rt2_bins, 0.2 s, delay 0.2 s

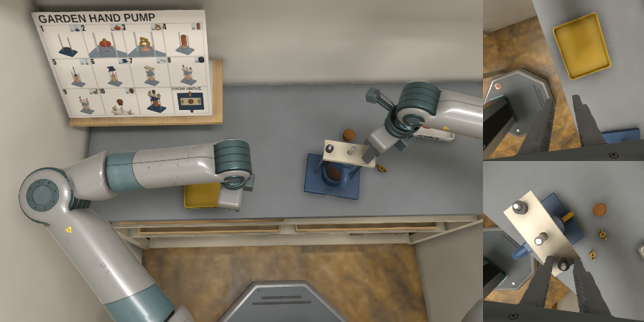R 552 -186 1027, 0 0 -100, 57 -82 0, 34. L 451 179 1009, 0 0 -100, 98 -18 0, 31. Base. Camera 208 165 1916, 35 -1 -94, -2 -100 0

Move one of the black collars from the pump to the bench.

0 128 128 128 128 128 128 240 128 128 128 128 128 128 193 128 128 128
